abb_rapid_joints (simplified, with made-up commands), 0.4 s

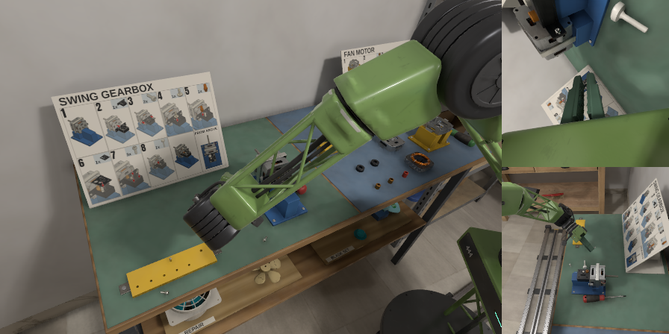R joints -13 45 96 -60 74 58, 882 -18 95, -1 -86 -51, 14 51 -85, 8. Torso joints 562. Base. Camera 794 536 680, 7 -74 -67, -98 -16 8
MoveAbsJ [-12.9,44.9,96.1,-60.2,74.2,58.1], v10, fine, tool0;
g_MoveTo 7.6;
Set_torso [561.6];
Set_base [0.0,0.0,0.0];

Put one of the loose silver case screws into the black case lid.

MoveAbsJ [-14.6,42.1,107.4,-76.0,73.9,31.7], v200, fine, tool0;
g_MoveTo 0.0;
